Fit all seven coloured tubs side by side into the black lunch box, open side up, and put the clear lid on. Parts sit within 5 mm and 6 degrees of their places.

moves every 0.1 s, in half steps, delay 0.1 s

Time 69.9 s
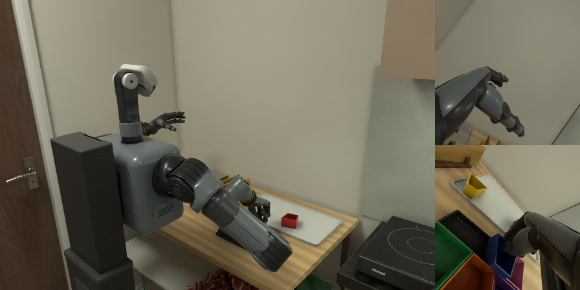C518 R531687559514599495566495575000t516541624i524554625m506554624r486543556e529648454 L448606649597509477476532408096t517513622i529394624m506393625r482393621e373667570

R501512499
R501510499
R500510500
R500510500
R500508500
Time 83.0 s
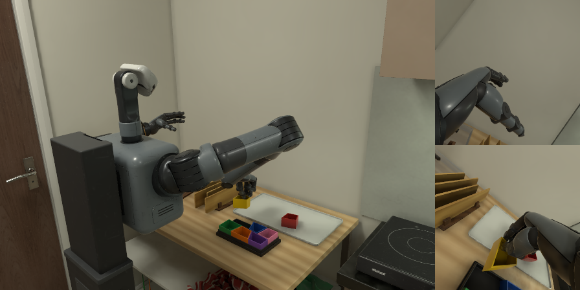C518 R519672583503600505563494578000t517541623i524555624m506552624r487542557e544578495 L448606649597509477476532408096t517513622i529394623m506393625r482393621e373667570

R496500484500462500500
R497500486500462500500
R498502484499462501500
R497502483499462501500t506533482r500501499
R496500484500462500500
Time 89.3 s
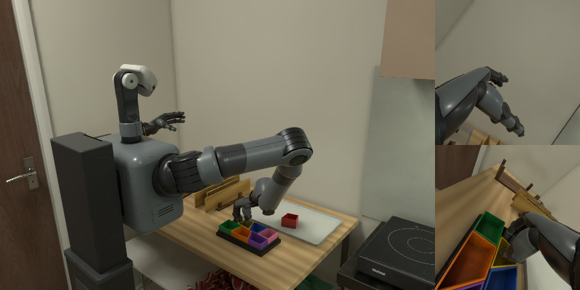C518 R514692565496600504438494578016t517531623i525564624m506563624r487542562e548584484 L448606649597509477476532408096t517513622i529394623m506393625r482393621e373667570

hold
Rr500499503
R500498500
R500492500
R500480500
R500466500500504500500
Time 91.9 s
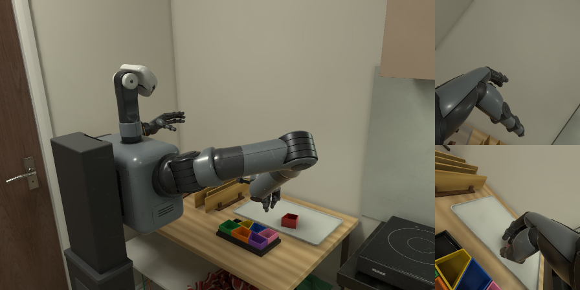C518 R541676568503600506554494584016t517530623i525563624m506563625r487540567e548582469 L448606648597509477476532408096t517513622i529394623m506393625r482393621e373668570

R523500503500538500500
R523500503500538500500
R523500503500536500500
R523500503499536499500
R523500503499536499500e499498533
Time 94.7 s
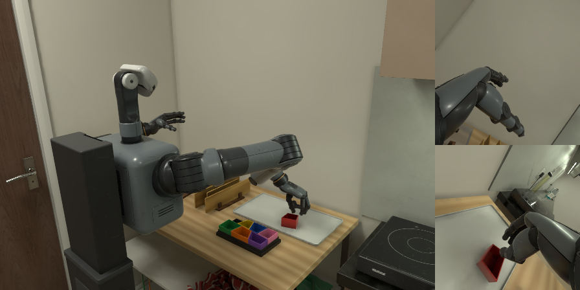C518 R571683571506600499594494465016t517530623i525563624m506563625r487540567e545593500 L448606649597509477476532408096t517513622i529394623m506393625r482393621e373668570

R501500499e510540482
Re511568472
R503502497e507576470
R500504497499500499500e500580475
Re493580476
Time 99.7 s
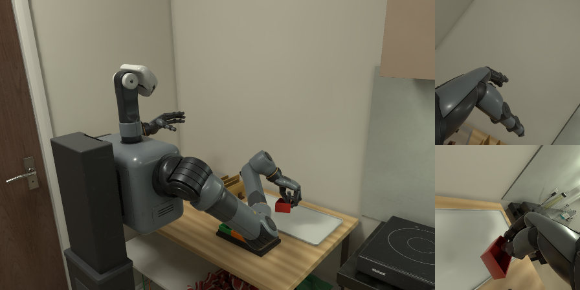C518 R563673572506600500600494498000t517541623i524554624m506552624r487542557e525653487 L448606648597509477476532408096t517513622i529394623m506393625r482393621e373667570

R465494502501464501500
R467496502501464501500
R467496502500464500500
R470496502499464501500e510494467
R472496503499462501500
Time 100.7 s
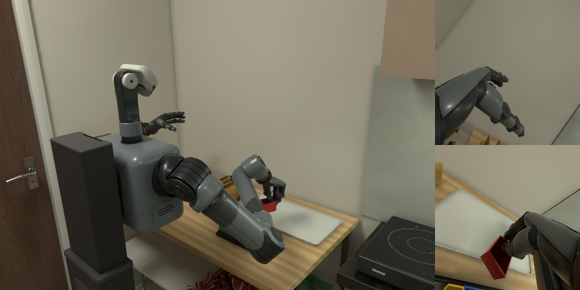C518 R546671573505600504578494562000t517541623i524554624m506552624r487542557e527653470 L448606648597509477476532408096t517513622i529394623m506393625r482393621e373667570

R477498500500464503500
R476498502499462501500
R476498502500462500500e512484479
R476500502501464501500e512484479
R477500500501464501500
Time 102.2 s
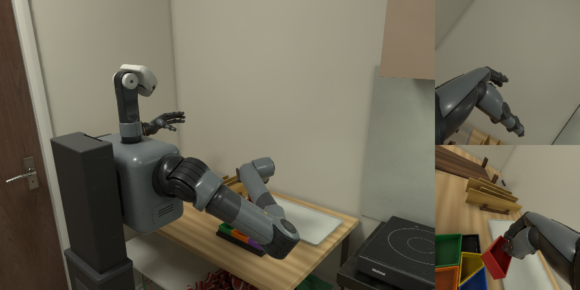C518 R525671575499600507486493599000t517541623i524554624m506552624r486543557e535642460 L448606649597509477476532408096t517513622i529394623m506393625r482393621e373668570

R469500503499464501500
R469500503500464500500
R466500503500464500500
R463500503499464501500
R460504503499462501500
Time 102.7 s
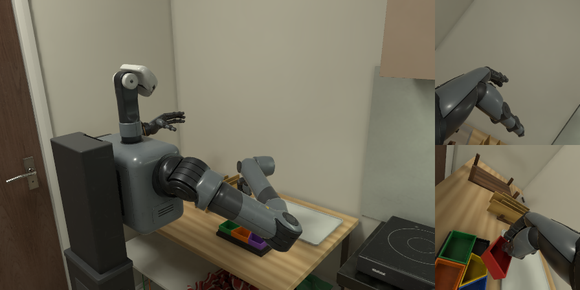C518 R517671576497600505453494588000t517541623i524554624m506552624r486543556e538639464 L448606649597509477476532408096t517513622i529394623m506393625r482393621e373668570

R459508505500462500500
R459512505501464501500
R467520502499468501500
R476526502499472501500
R489522500500480500500
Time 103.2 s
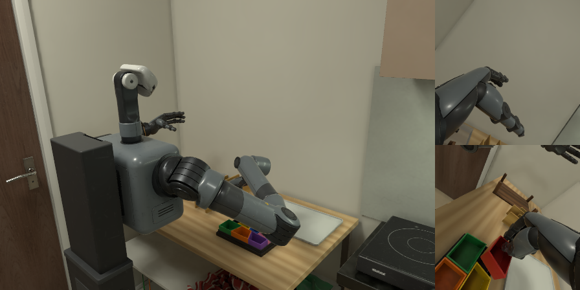C518 R506676576495600504425494566000t517541623i524554624m506552624r486543556e538640473 L448606649597509478476532408096t517513622i529394623m506393625r482393621e373668570

R494516500500488500500
R500508500500494500500
hold
hold
hold
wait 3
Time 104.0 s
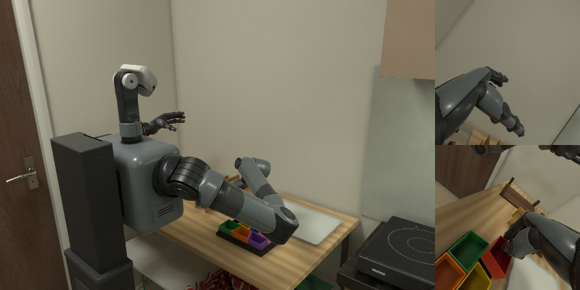C518 R506678577495600504421494562000t517541623i524554624m506552624r486543556e538640474 L448606649597509477476532408096t517513622i529394623m506393625r482393621e373668570

R500502500
R503506503501498501500
R503508506503496503500
R503510506503496503500
R501510504503496503500
R501510501
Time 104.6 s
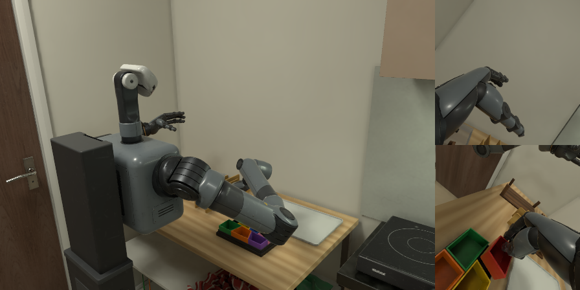C518 R506680578493600505420492559000t517541623i524554624m506552624r486543556e537641475 L448606649597509477476532408096t517513622i529394623m506393625r482393621e373668570

R500510500
R501510499
R500510497
R499510496t504532483m500484491
R499512496
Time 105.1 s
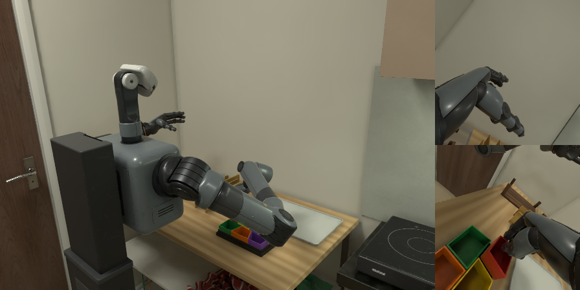C518 R506683578493600506420491559000t517541623i524554624m506552624r486543556e536642474 L448606649597509477476532408096t517513622i529394623m506393625r482393621e373668570

R500512494
R500512494
R500510497
R500510500
R500512500
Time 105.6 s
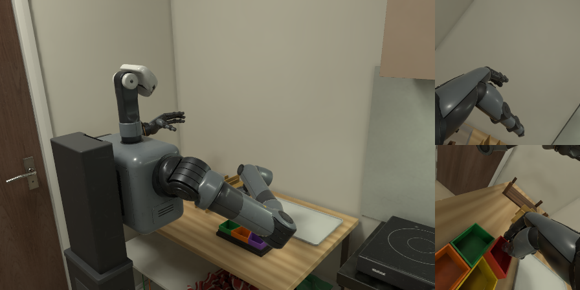C518 R506686577493600505420491559000t516541623i524554624m506552624r486543556e536643473 L448606649597509477476532408096t517513622i529394623m506393625r482393621e373668570

R500512500
R500510500
R500510500
R499510501
R499510501
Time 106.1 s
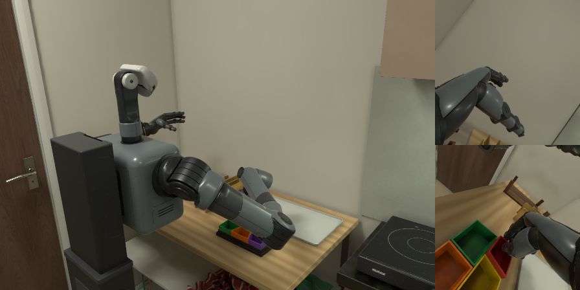C518 R506689577493600506420491559000t516541623i524554624m506552624r486543556e535644473 L448606649597509477476532408096t517513622i529394623m506393625r482393621e373668570

R500510500
R500510500
R500508500
R500506500
R500504500
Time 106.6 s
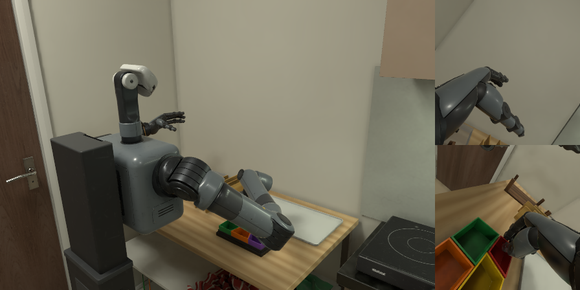C518 R506691577493600506420491559000t516541623i524554624m506552624r486543556e534645474 L448606649597509477476532408096t517513622i529394623m506393625r482393621e373668570

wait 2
Rt504525488i499485493m500488493
Rt501509497i500495498m500496498
Rt500499500i500501500m500501500
Rt500499500i500501500
Rt500499500i500502500m500502500
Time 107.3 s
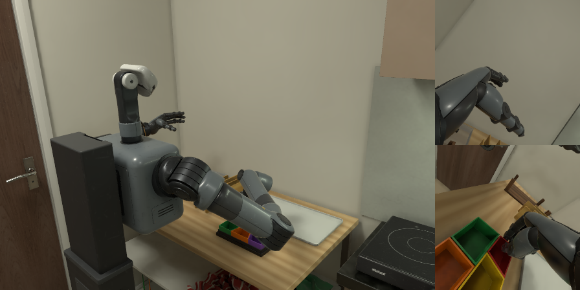C518 R506691577493600506420491559000t517539623i524555624m506553624r486543556e534645474 L448606648597509477476532408096t517513622i529394623m506393625r482393621e373668570

Rt500499500i500502500m500503501
Rt500495500i501506500m500508501r500499502
Rt500492500i501506500m500512501r500499505
Rm500512501r500499505
Rt500497500m500505500r500499505
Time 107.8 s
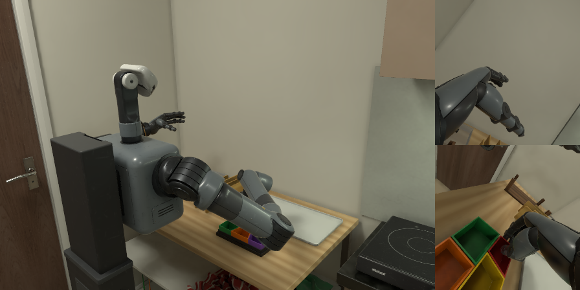C518 R506692577493600506420491559010t517534623i525561624m506560624r487542559e534645474 L448606648597509477476532408096t517513622i529394623m506393625r482393621e373668570

Rm500499500r500499505
Rr500499504
Rr500499503
R500498500
R500496500
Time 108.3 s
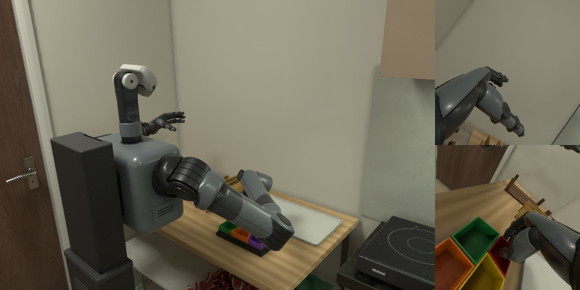C518 R506692577493600506420491559016t517530623i525563624m506563625r487540566e534645474 L448606649597509477476532408096t517513622i529394623m506393625r482393621e373668570

R500484500
R500470500t500497500i500503500m500503500
R501446499500500497500t500491500i501509500m500509500
R504422499501500496500t500486500i501514500m500514500
R515406493504500493500t500483500i502517500m500516500
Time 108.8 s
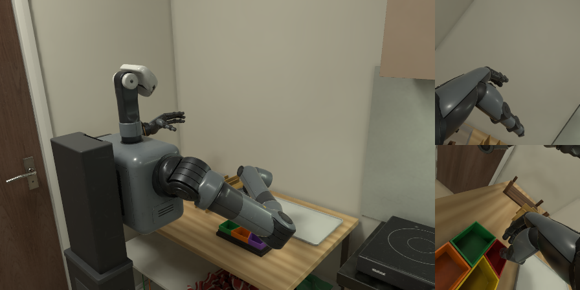C518 R506685577493600506420491559023t517527623i525566625m506567625r487540566e536643474 L448606649597509477476532408096t517513622i529394623m506393625r482393621e373668570

R530404484504500490500t500486500i501514500m500513500
R548412474503500489500i501508500
R562426465504500487500
R574442458507500487500
R579456451507498484500
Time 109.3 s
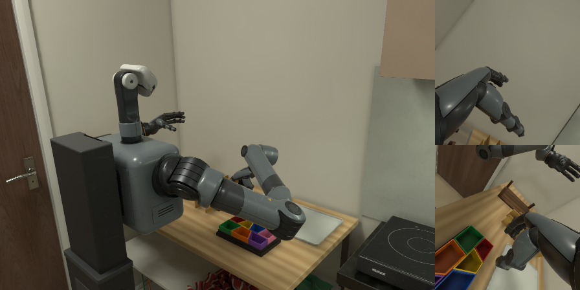C518 R517662572503599510419497559059t517509624i527585625m506584625r487540566e542633468 L448606649597508477476532408096t517513622i529394623m506393625r482393621e373668570

R583470444507498482500e506460436
R583480438508500480500
R581490434508500480500
R578494431508500480500
R574498427507500482500
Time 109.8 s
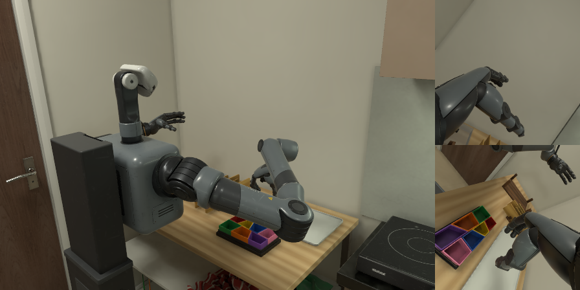C518 R539654557520596518419506559060t517508624i527585625m506585625r487540566e542623450 L448606649597509477476532408096t517513622i529394623m506393625r482393621e373668570

R570500423507500482500
R567500420505500483500
R564500417507500484500
R561500414505500486500
R557500413503500489500
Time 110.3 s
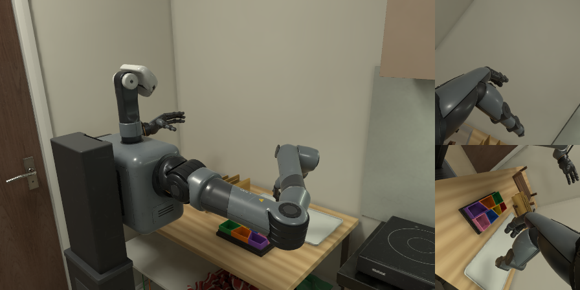C518 R559654536535590525421514560060t517508624i527585625m506585625r487540566e534614429 L448606649597509477476532408096t517513622i529394623m506393625r482393621e373668570

R550500420503500491500
R540502433501500493500
R528502452500500494500
R517502472500500497500
R507502487
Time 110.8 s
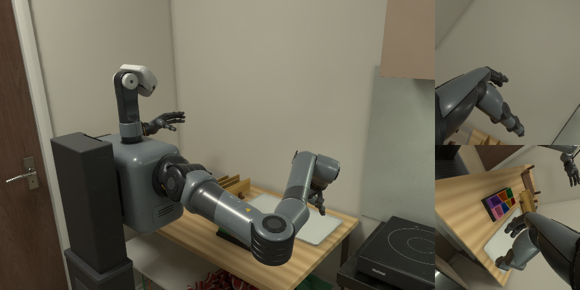C518 R572654516542586528422518560060t517508624i527585625m506585625r487540566e523617418 L448606648597509477476532408096t517513622i529394623m506393625r482393621e373668570

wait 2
R500500500
hold
Lr500502500
Lr502520501
Lr504551488
Lr505561459
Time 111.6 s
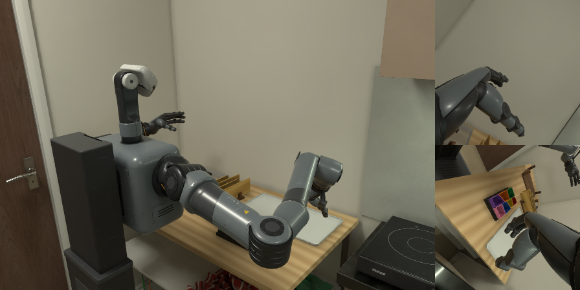C518 R572654515542586528422519560060t517508624i527585625m506585625r487540566e523617418 L448606648597509477476532408096t517513622i529394623m506393625r483399622e373668570

Lr503542450
hold
hold
Lr500500494
L501498501t500497501i500502501m500503500r500499495
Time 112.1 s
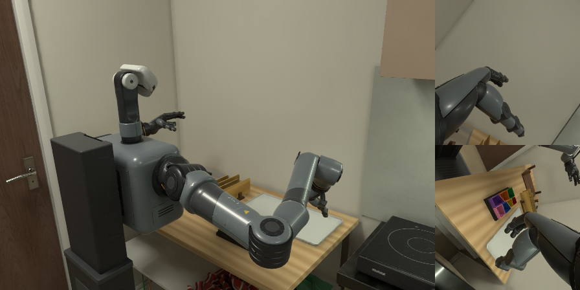C518 R572654515542586528422519560060t517508624i527585625m506585625r487540566e523617418 L448606649597509477476532408096t517513622i529394623m506393625r487461571e373668570

L504488507500500503500t500492502i499508501m500508500
L507478518501502507500t500488502i499511501m500512500
L517476542504502513500t500490501i499512500m500512500
L529480568504502518500t500489500i499511500m500512500
L538484587506502523500t500491500i499512500m500512500
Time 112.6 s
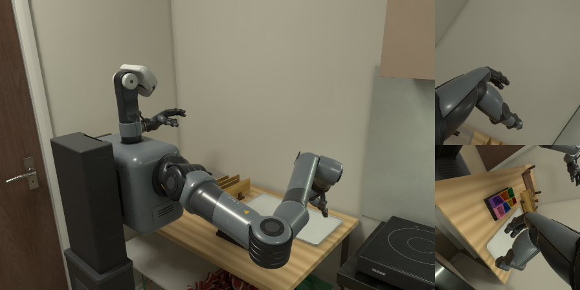C518 R572654515542586528422519560060t517508624i527585625m506585625r487540566e523617418 L450602653596514477473532409079t517502624i528406625m506405625r487460566e373664578

L542492597506504525500t500490500i499512500m500512500
L544496599507504530500t500490500i499511500m500512500
R500500500 L542502594510504532500t500491500i499512500m500512500
L538516584512502534500t500491500i499512500m500512500
L533532575512502534500t500491500i499506500m500505500
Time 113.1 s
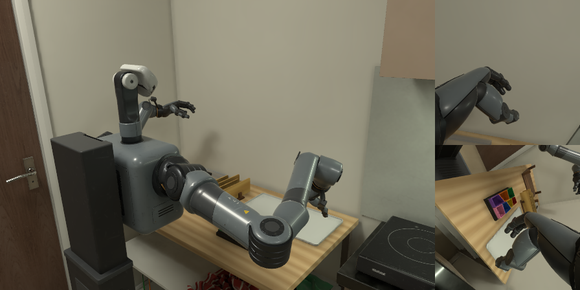C518 R572654515542586528422519560060t517508624i527585625m506585625r487540566e523617418 L461601677588539473461530413046t517487624i526425625m506424625r487460566e378645603

L529548562512502537500t500490500i500505500m500505500
L523558551512504537500t500497499i500504499m500503499
L519564538513504535500t501487497i499509498m500510498r500500498
L517566531515504534500t500496500i500501500m500501500r500500501
L514570525513504532500t500490498i500503499m500503499r500500499
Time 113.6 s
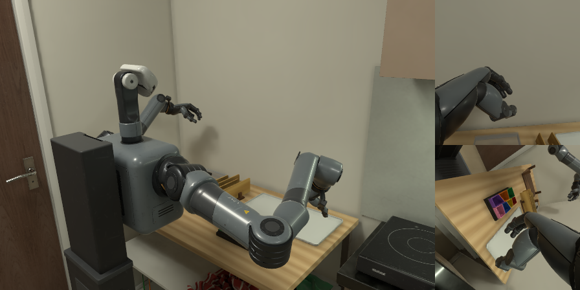C518 R572654515542586528422519560060t517508624i527585625m506585625r487540566e523617418 L468615693570567475448524418023t517475623i525436624m506435624r487460566e385630613

L513572521512504534500t499502501i500496501m500497501r500500501
L513574518513504535500m500498501
L513576515515506534500
L511582511515506534500
L510586510516504532500t500501500
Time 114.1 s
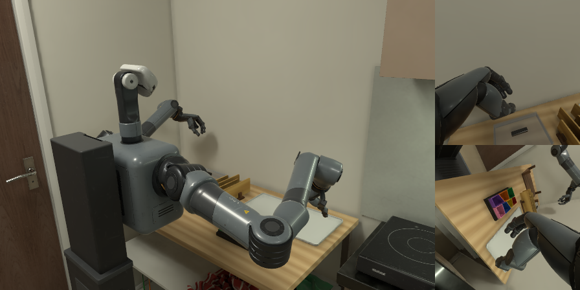C518 R572654515542586528422519560060t517508624i527585625m506585625r487540566e523617418 L471635699544588482437516424021t517472623i525434625m506434625r487460566e392626616

L509596508516504532500
L507600507514504531500
L507604504513504530500
L506604503513504527500
L504594501512504520500
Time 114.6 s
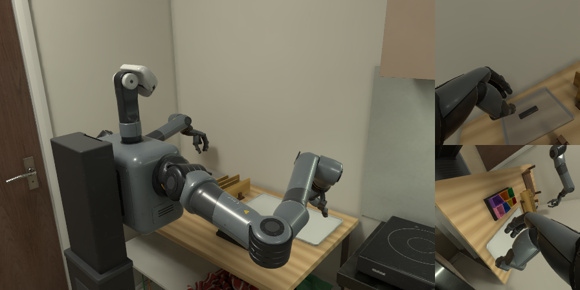C518 R572654515542586528422519560060t517508624i527585625m506585625r487540566e523617418 L472664701513599494430505429022t517473623i525434625m506434625r487460567e398631614

L503582500509504517500
L501560499507502513500
L501536499504500507500
L500518500503500503500
hold
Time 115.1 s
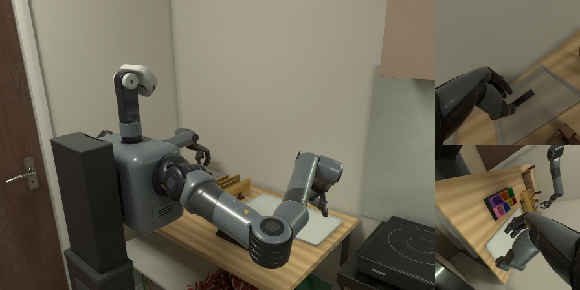C518 R572654515542586528422519560060t517508624i527585625m506585625r487540566e523617418 L473681701501600500428501430022t517473623i525434625m506434625r487460567e402634612

hold
hold
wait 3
L501488499
L506480494
L517484486
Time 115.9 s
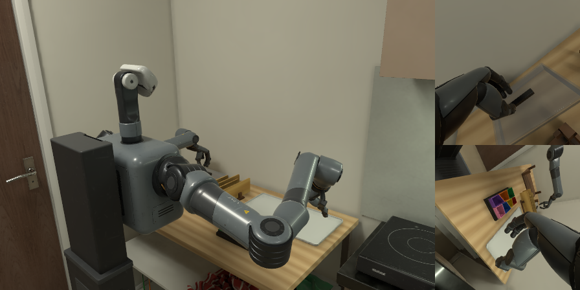C518 R572654515542586528422519560060t517508624i527585625m506585625r487540566e523617418 L473680701501600501428501430022t517473623i525434625m506434625r487460567e401634612

L525498477
L521510481
L508518494
hold
L499504501
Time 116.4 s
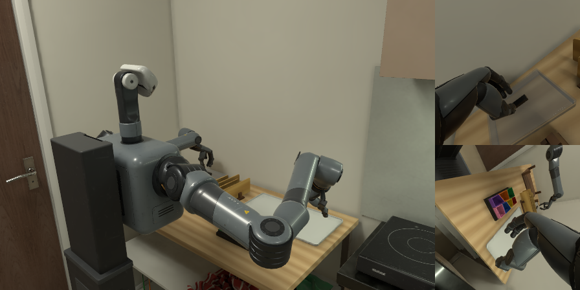C518 R572654515542586528422518560060t517508624i527585625m506585625r487540566e523617418 L477680698501600501428501430022t517473623i525434625m506434625r487460567e402635611

hold
hold
hold
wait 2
L500504500
L500510500499502501500
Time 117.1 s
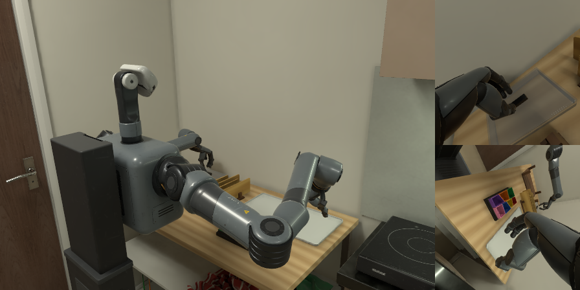C518 R572654515542586528422519560060t517508624i527585625m506585625r487540566e523617418 L477681698501600501428501430022t517473623i525434625m506434625r487460567e402635611

L501518499
L501524499
L500526500
L500522500t500497500i500503500m500503500
L500514500t500495500i500505500m500505500
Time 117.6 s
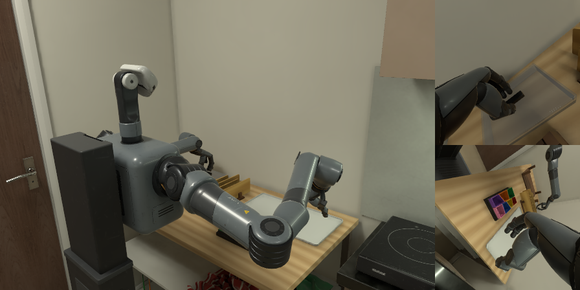C518 R572654515542586528422519560060t517508624i527585625m506585625r487540566e523617418 L477687698500600500427500431022t517473623i525434625m506434625r487460567e404636611

L499510499i500505500m500505500
Lt500496500i499505500m500505500
Lt500496500m500505500
L499500501t500498500i500500499m500506500
Lt501488496i499507497m500506497r500500499
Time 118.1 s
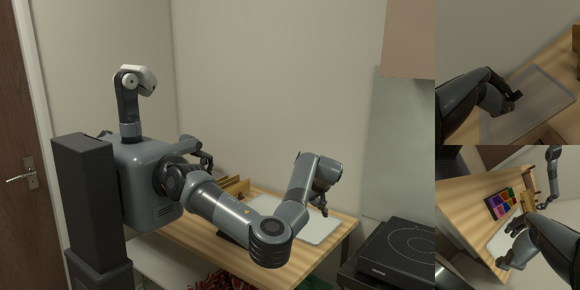C518 R572654515542586528422519560060t517508624i527585625m506585625r487540566e523617418 L477688698500600500427501431011t516468624i525439624m506441626r487460567e404636611

Lt503474489i499514495m500511493r500500497
L500500500t505464482i498518493m500516490
Lt505466483r500500497
Li498518492m500517491r500500497
Lr500500497
Lr500500497
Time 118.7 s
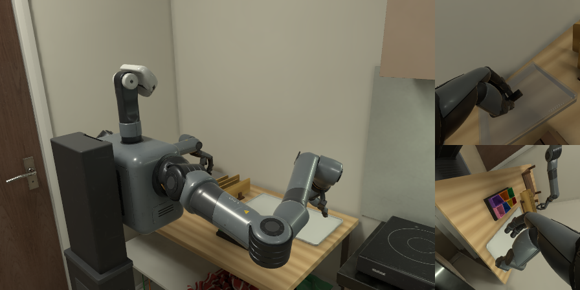C518 R572654515542586528422519560060t517508624i527585625m506585625r487540566e523617418 L477688698500600500427501431008t516465623i525441624m506442624r487460562e404637611

hold
Lr500499497
L500496500
L500484500
L500466500r500499499
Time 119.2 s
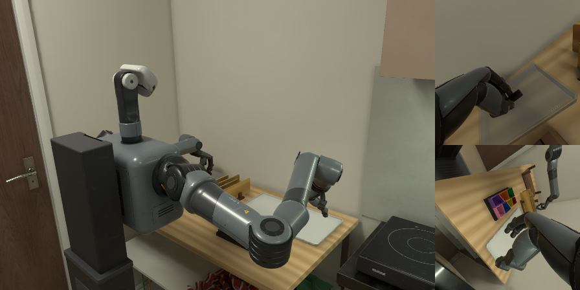C518 R572654515542586528422519560060t517508624i527585625m506585625r487540566e523617418 L477688698500600500427501431008t516465623i525441624m506442624r487459558e404636611

L500438497
L501412496
L503396489e479472516
L507390482
L510390473
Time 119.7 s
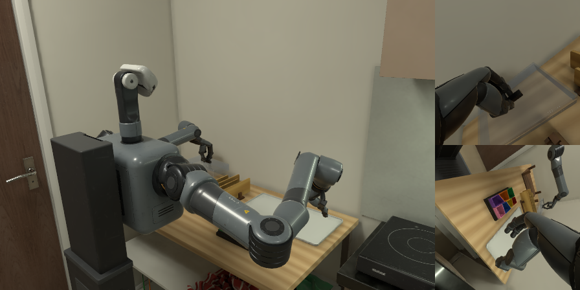C518 R572654515542586528422519560060t517508624i527585625m506585625r487540566e523617418 L477668697501600501428501431007t516465623i525441624m506441624r487458557e400633613

L511392463
L515398450
L519406440
L523414428
L525424421
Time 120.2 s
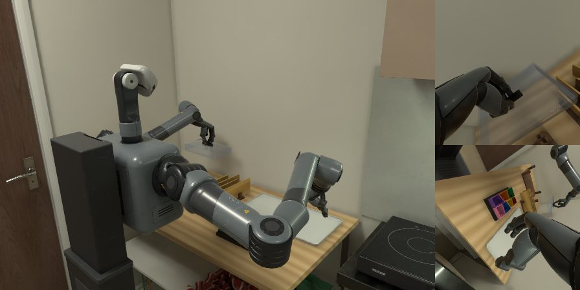C518 R572654515542586528422519560060t517508624i527585625m506585625r487540566e523617418 L481641684501600501428501431007t516465623i525441624m506441624r487458557e397627615

L527434412
L529444405
L531454399
L533464395
L534472394
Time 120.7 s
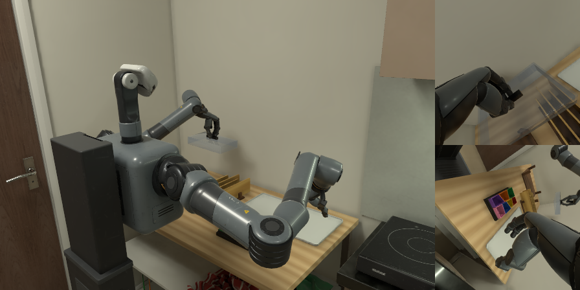C518 R572654515542586528422519560060t517508624i527585625m506585625r487540566e523617418 L489624657501600501428502430007t516465623i525441624m506441624r487458557e399628615

L534478391e524502498
L534484391
L534490391
L534496391
L534500391e535494495
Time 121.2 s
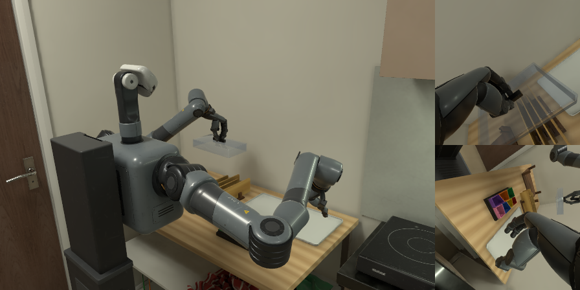C518 R572654515542586528422519560060t517508624i527585625m506585625r487540566e523617418 L497621631502600501428502430007t516465623i525441624m506441624r487458557e405629614

L534502391e524470507
L531504391499500501500e517450517
L529510394e520444517
L530514395497500500500e528442511
L533520395e535440507
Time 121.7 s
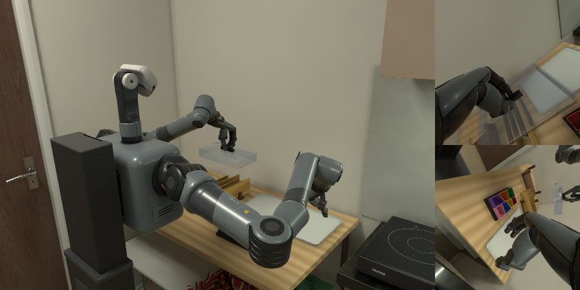C518 R572654515542586528422519560060t517508624i527585625m506585625r487540566e523617418 L505622601501600502428502430007t516465623i525441624m506441624r487458557e412620616

L533528395497500500500e547450498
L530536398e555458489
L529542402e558484481
L526552408e562506471
L526564413
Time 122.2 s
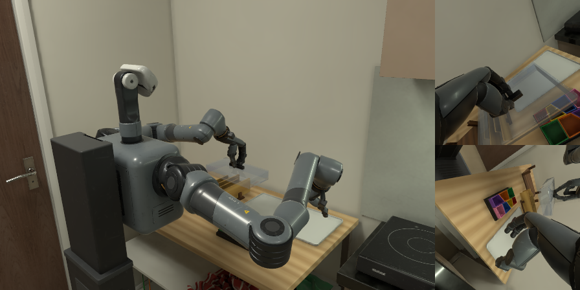C518 R572654515542586528422519560060t517508624i527585625m506585625r487540566e523617418 L514632574502600501428502430007t516465623i525441624m506441624r487458557e425609615

L523574425
L519586435500500500500
L514596449
L508602460e514538477
L504596476499498499500e504534484
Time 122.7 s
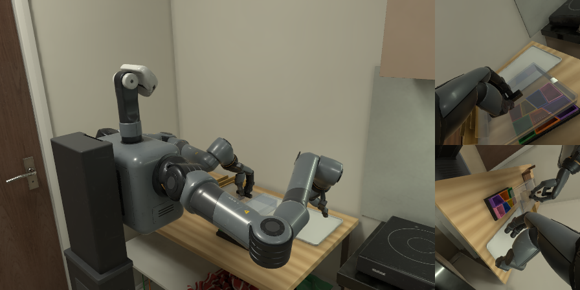C518 R572654515542586528422519560060t517508624i527585625m506585625r487540566e523617418 L519655556501600501428502430007t516465623i525441624m506441624r487458557e437618606

L503586489e500530489
L500564494
L499540499
L499518501
hold
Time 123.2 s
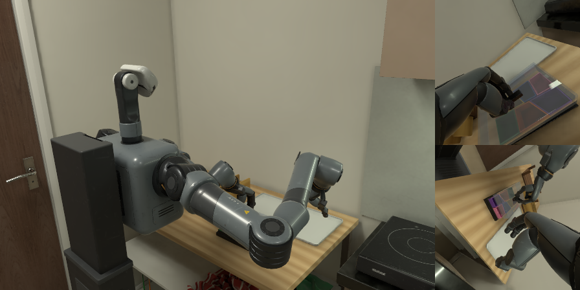C518 R572654515542586528422519560060t517508624i527585625m506585625r487540566e523617418 L520673553502600501429502430007t516465623i525441624m506441624r487458557e438625603

hold
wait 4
L501500499
L503504497501502496500
L504508496503502494500
L503510497501502493500
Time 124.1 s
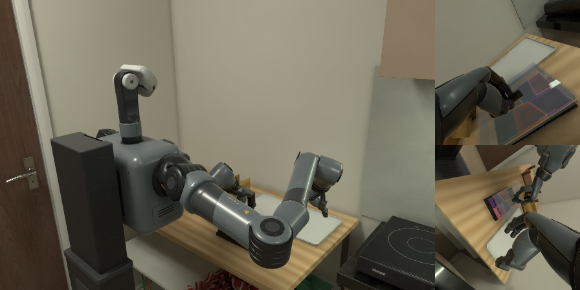C518 R572654515542586528422519560060t517508624i527585625m506585625r487540566e523617418 L520673553504600501428503430007t516465623i525441624m506441624r487458557e437625603

L506508497501502493500
L500508497501502493500
L494508497503500491500
L491508497503500491500
L490508499503500491500
